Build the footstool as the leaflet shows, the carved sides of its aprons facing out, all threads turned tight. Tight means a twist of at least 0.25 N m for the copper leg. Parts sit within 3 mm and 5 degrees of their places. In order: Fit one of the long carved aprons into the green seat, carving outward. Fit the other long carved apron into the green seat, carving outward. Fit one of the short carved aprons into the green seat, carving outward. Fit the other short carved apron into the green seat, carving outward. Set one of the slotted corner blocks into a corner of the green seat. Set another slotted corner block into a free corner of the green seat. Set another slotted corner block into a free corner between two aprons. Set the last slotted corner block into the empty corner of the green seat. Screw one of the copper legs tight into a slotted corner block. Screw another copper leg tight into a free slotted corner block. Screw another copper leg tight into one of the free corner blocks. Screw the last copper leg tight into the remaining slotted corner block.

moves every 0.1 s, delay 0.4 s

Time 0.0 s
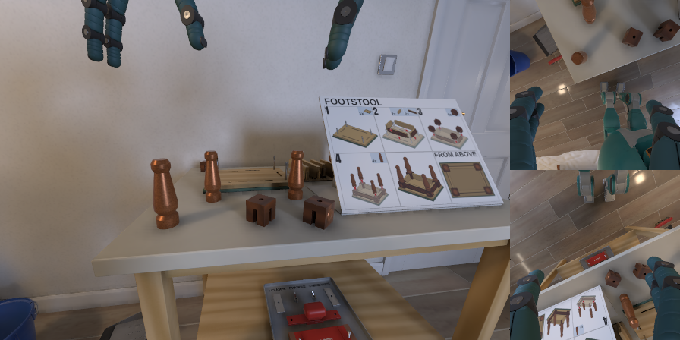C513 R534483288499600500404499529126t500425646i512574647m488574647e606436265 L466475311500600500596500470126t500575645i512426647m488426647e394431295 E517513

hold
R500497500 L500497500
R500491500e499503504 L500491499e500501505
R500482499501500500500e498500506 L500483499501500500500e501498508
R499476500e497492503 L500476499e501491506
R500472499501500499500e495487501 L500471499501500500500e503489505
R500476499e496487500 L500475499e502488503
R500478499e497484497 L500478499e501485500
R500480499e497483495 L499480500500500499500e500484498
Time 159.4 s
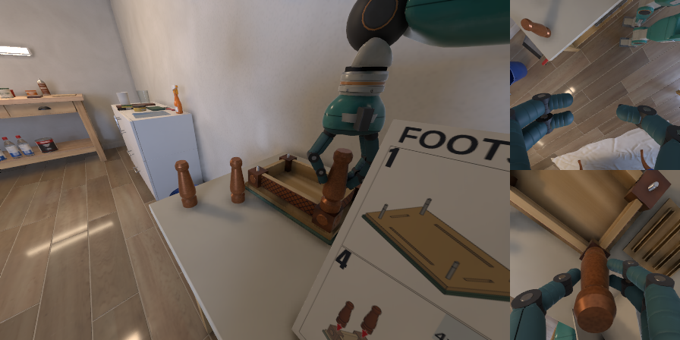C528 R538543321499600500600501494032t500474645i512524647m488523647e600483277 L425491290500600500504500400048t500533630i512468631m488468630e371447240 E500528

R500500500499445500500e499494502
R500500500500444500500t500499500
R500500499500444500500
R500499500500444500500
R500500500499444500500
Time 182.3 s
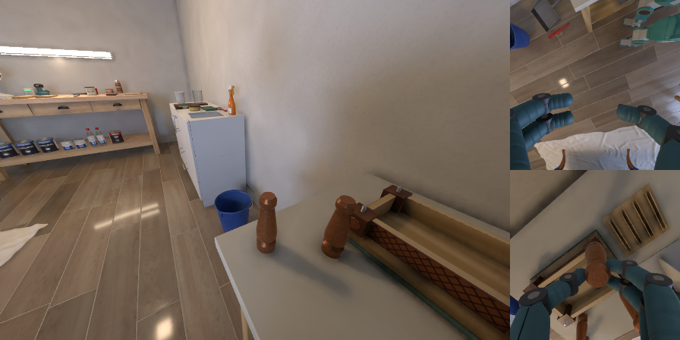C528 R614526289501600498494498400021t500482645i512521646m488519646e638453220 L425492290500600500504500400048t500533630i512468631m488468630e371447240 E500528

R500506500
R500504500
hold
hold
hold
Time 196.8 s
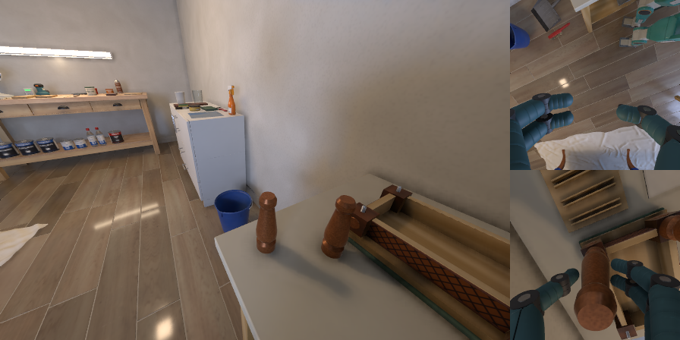C528 R614543288500600500404500471039t500471645i512528646m488527647e639458222 L425492290500600500504500400048t500533630i512468631m488468630e371447241 E500528

R500500500499442500500
R500499501500445500500
R500500500500465500500
R500500500500487500500
hold
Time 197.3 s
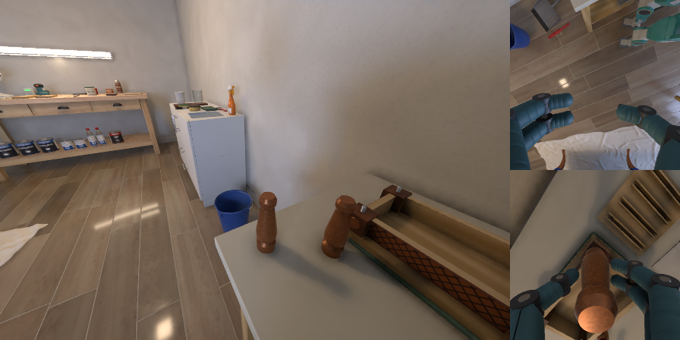C528 R614543288500600500481500402039t500471645i512528646m488527647e639458222 L425492290499600500504500400048t500533630i512468631m488468630e371447241 E500528

hold
Rt500504500i500497500m500496500
Rt500505500i500496500m500495500
Rt500505500i500496500m500495500
Rt500505500i500496500m500495500
Rt500499500i500496500m500500499
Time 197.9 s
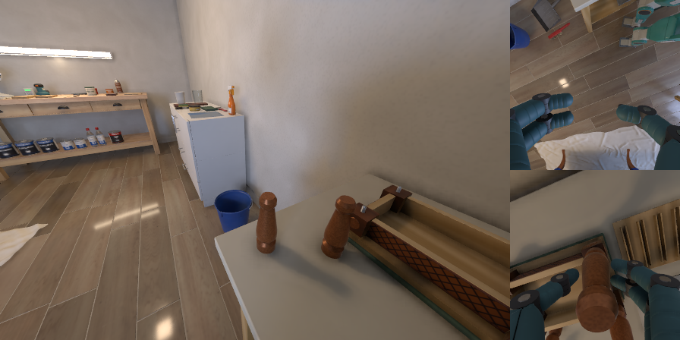C528 R614543288501600500522500403039t500471645i512528646m488527647e639458222 L425492290500600500504500400048t500533630i512468631m488468630e371447241 E500528

R500500500500501500500t500499500i500496501m500501500
Rt500502499i500501500m500498499
R500500500500503500500t500515495i500492497m500489497
R500500500500512500500t500524491i500484494m500481494
R500500500500524500500t500524491i500483494m500481494
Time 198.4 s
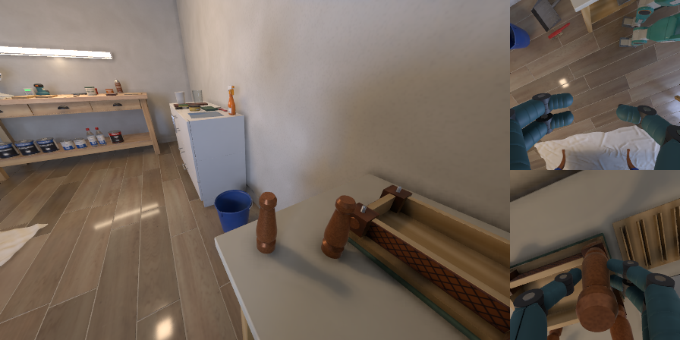C528 R614543288501600500522500402031t500475646i512523646m488524647e639458222 L425492290500600500504500400048t500533630i512468631m488468630e371447241 E500528

R500500500500540500500
R500500500500552500500
R499500500501556500500t500523491i500483494m500481494
R499500500501558500500t500523490i500482494m500480493
R499500500500558500500t500525489i500481493m500479493
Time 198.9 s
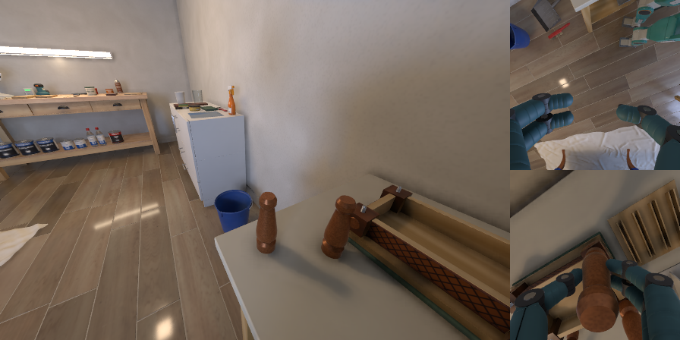C528 R614543288501600500496500400027t500478645i512521646m488522646e639458222 L425492290500600500504500400048t500533630i512468631m488468630e371447241 E500528

R499500501500558500500t500528487i500479492m500477492
R499500501500558499500t500531485i500477491m500475490
R499500501501558499500
R499500501501558500500
R499500502501558500500
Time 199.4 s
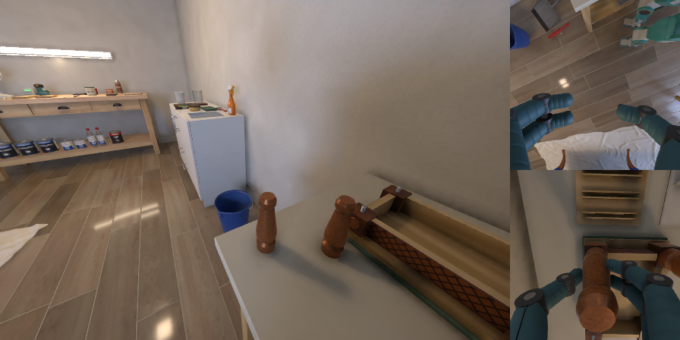C528 R615543288500600499411500453026t500478645i512521646m488522646e639458222 L425492290499600500504500400048t500533630i512468631m488468630e371447241 E500528

R499500502501558500500
R499500502501558499500e500498501
R500500502500559499500 Le500498499
R500500502500559500500
R500500502501558500500
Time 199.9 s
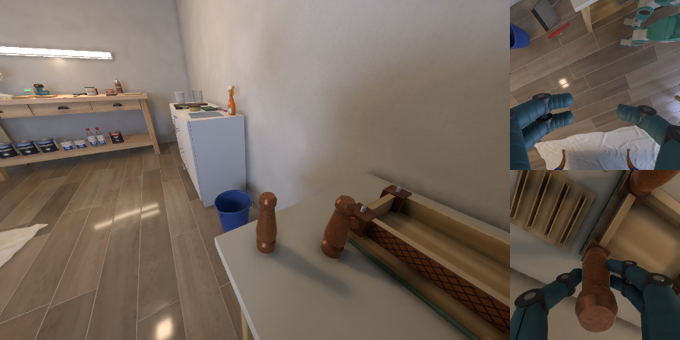C528 R614543288500600500417500555026t500478645i512521646m488522646e639458222 L425492290499600500504500400048t500533630i512468631m488468630e371447241 E500528

R500500501500558500500
R500500501500558499500
R500500500500558499500e500496501
R500500500501558500500
R501500500500558500500
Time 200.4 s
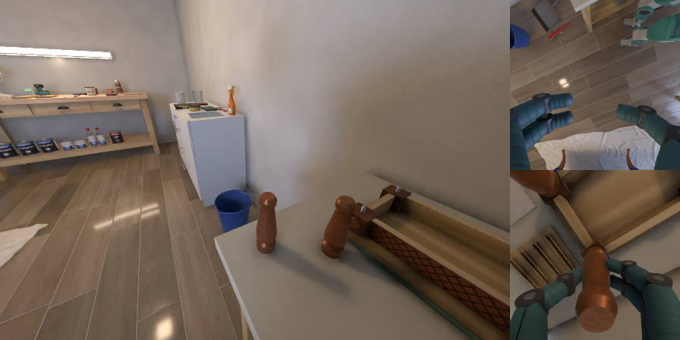C528 R614543288499600500509500600026t500478645i512521646m488522646e639458222 L425492290499600500504500400048t500533630i512468631m488468630e371447240 E500528

R501500500500558500500
R501500500500558499500
R501500499500558499500
R501500499500558500500
R501500499500558500500
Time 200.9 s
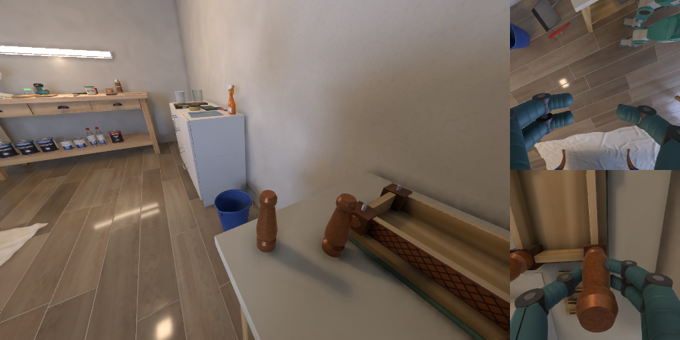C528 R614542289500600500592500540026t500478645i512521646m488522646e639456222 L425491290500600500504500400048t500533630i512468631m488468630e371446241 E500528

R500500499500554499500
R500500498500535499500
R500500498500513500500
hold
hold
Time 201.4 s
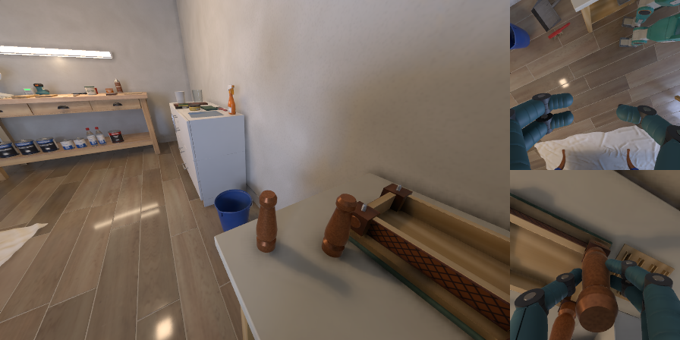C528 R614542289500600500580500439026t500478645i512521646m488522646e639457222 L425491290500600500504500400048t500533630i512468631m488468630e371446241 E500528

Rt500517494i500488497m500487496
R500500498499498500500t500501500i500499500m500499500
R500500498499489500500t500499500i500501500m500501500
R500501499500478500500t500498500i500503500m500503500
R500501499500462500500t500497500i500504500m500504500
R500500499500449500500
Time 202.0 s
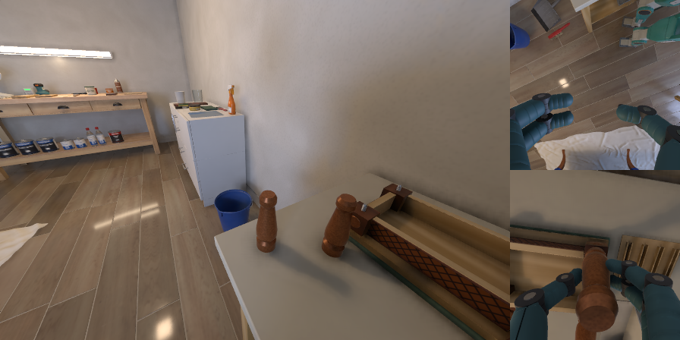C528 R614542289500600501565500424027t500477645i512521646m488522646e639457222 L425491290500600500504500400048t500533630i512468631m488468630e371446241 E500528

R500500500499443500500
R500500500499442500500i500502500
R500500500500442501500t500499500m500501500
R500500500500441501500i500502500m500501500
R500500500500441500500t500499500m500501500e500497502
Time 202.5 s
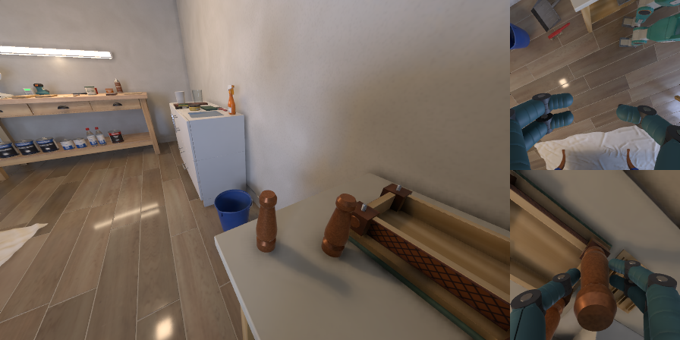C528 R614542288500600500597500477036t500473646i512525646m488526646e639457222 L425491290500600500504500400048t500533630i512468631m488468630e371446241 E500528

R500500500500442500500m500501500
R500499501500442500500
R500500500499442500500
R500500500499441500500
R500500500500442501500
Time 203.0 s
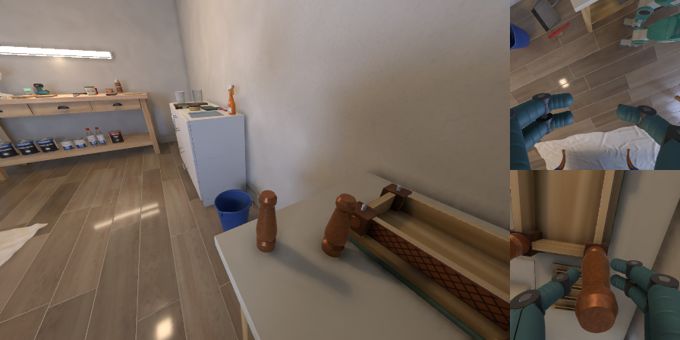C528 R614542288500600500566500575039t500472646i512528646m488527646e639457222 L425491290500600500504500400048t500533630i512468631m488468630e371446241 E500528

R500500500500442501500
R500500500500442500500
R500500500499441500500
R500500500499441500500
R500500500500442500500
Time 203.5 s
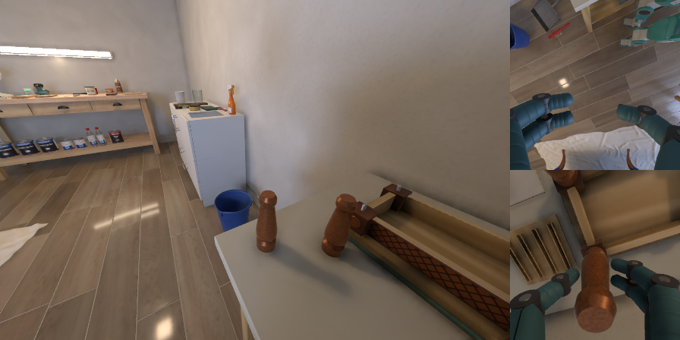C528 R614542288499600500465500594039t500471646i512528646m488528646e639457222 L425491290500600500504500400048t500533630i512468631m488468630e371446241 E500528

R499500500500442500500
R500500500500442500500
R500500500499441500500
R500500500499442500500e499498501 Le500501500
R500500500500441501500
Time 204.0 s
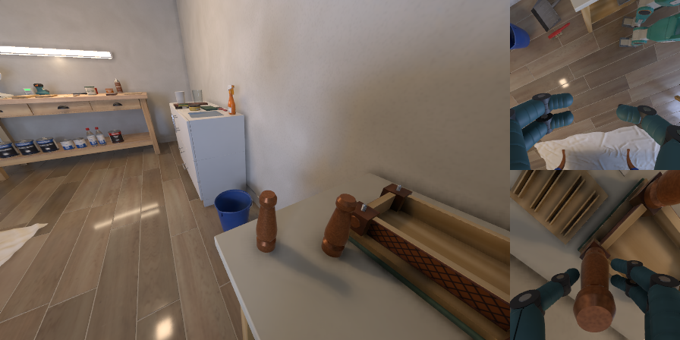C528 R614542288500600500401500514039t500471646i512528646m488528646e639458222 L425491290500600500504500400048t500533630i512468631m488468630e371446241 E500528

R500500501500441501500
R500502499499442500500
R500500500500442500500
R500499500500446500500
R500500500500465500500
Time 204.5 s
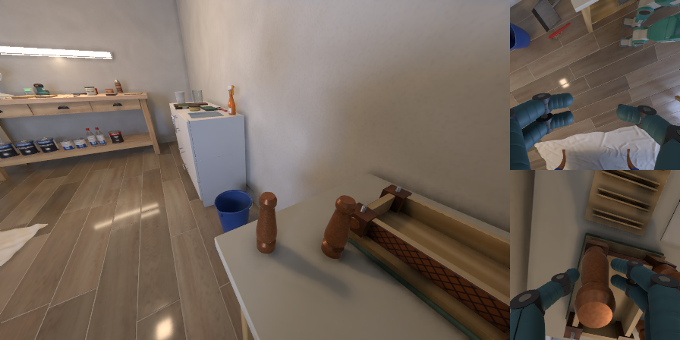C528 R615543288500600500442500419039t500471646i512528646m488528646e639458222 L425492290500600500504500400048t500533630i512468631m488468630e371447241 E500528

R500500500
R500500500500498500500
hold
Rt500505500i500496500m500496500
Ri500495500m500495500
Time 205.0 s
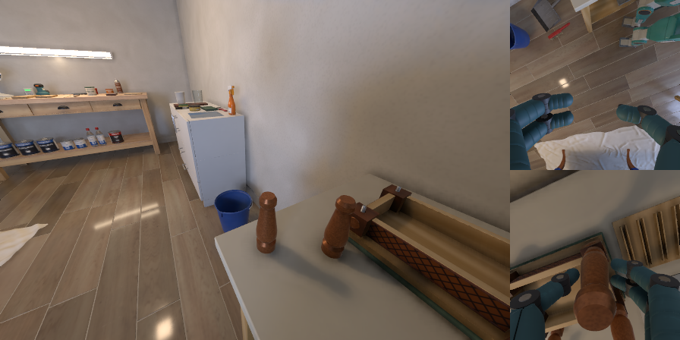C528 R614543288500600500522500402039t500471646i512528646m488528646e639458222 L425492290500600500504500400048t500533630i512468631m488468630e371447241 E500528

Rt500506500
R500500500500501500500t500500499i500495500m500495500
Rt500499499i500495500m500495500
Ri500501500m500495500
Rt500509498i500496499m500497499
R500500500500501500500t500522493i500487496m500489496
